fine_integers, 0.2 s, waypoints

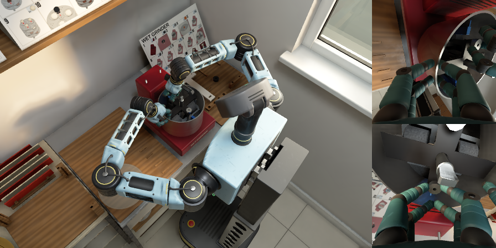R 471 -121 228, 24 0 -97, -14 99 -3, 18, tips 19 -16 131, 19 19 131, -19 7 127, -19 -7 127. L 423 -12 213, -4 -46 -88, -8 -88 47, 0, tips 19 8 131, 19 -6 130, -19 -7 130, -19 7 130. Base. Camera -90 482 1311, 32 -41 -85, -78 -63 1
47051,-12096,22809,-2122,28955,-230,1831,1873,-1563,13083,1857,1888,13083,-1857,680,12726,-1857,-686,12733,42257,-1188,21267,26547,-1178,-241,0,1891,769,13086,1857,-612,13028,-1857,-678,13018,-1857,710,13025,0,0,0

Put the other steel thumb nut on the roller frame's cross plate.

47111,-12036,22649,-2114,28938,-222,331,1859,-796,12805,1857,420,12506,-1857,458,12609,-1857,-468,12618,42233,-1190,21425,26475,-1134,-239,0,1929,-1234,11978,1757,2039,11377,-1957,1949,11411,-1957,-2270,10834,4,3,2
